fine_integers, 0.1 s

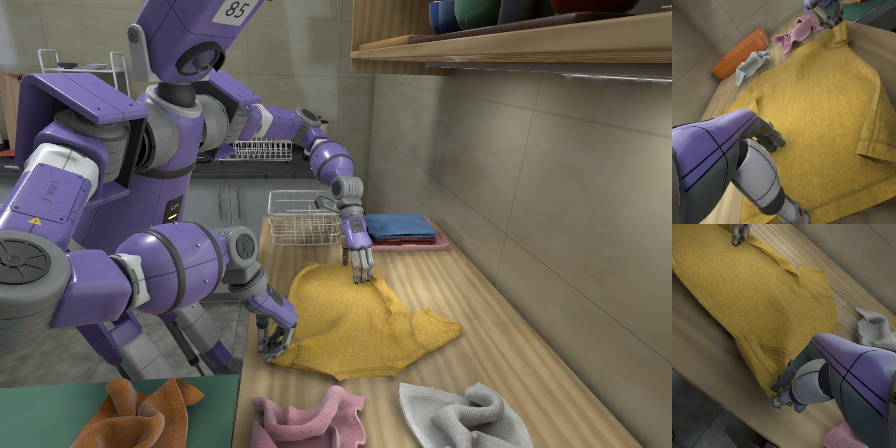R 337 -140 32, -22 -12 -97, 85 47 -25, 0, tips 15 42 126, 23 53 126, 3 52 127, -13 47 122. L 402 229 16, 0 0 -100, -59 81 0, 84, tips 15 3 125, 21 -96 125, 4 -97 125, -12 -97 121. Base. Camera 621 -663 528, -27 88 -38, 95 30 4
33674,-14035,3206,-15220,-25826,3304,0,1512,4155,12592,2260,5344,12627,334,5152,12734,-1288,4695,12179,40179,22891,1567,-9675,29875,-37,8415,1503,257,12458,2093,-9602,12523,374,-9713,12499,-1241,-9685,12138,0,0,0

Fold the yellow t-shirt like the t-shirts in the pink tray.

33647,-14059,3190,-15221,-25826,3320,0,1695,6907,11533,2000,3875,12004,461,4142,12204,-1286,4746,12175,39953,23434,1467,-9687,29890,15,8368,1519,292,12442,2091,-9586,12526,374,-9411,12499,-1239,-9676,12138,-3,14,3
